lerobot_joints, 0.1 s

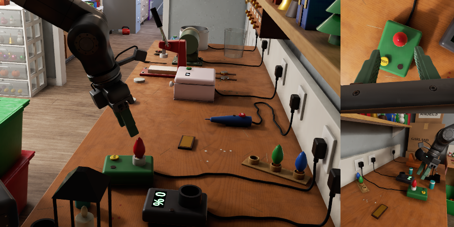R joints 30 14 106 11 40 -26, 399 -240 141, 37 -7 -93, -19 -98 0, 50. Torso joints 451. Camera -56 -940 512, 59 71 -38, 78 -63 4
{"j1.pos": 30.2, "j2.pos": 13.6, "j3.pos": 106.0, "j4.pos": 11.0, "j5.pos": 40.0, "j6.pos": -26.3, "grip.pos": 46, "t1.pos": 450.9}

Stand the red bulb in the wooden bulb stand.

{"j1.pos": 30.3, "j2.pos": 14.3, "j3.pos": 105.9, "j4.pos": 11.2, "j5.pos": 39.4, "j6.pos": -26.6, "grip.pos": 46, "t1.pos": 450.9}
